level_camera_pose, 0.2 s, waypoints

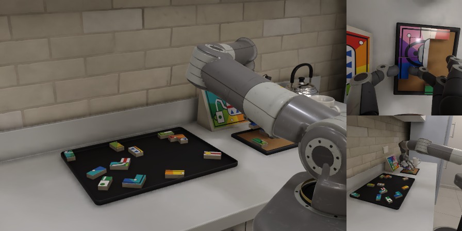R 300 520 1396, 26 96 11, 49 -4 -87, 19, tips 0 -24 158, 30 110 168, 0 18 160, -30 110 169. Base. Camera 562, 0 33 94, 100 1 0
R575630599526596511549496413019t500500500i500500500m500500500r500500500 B500500500

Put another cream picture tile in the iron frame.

R575631599527596510548496413004t500502499m500497499
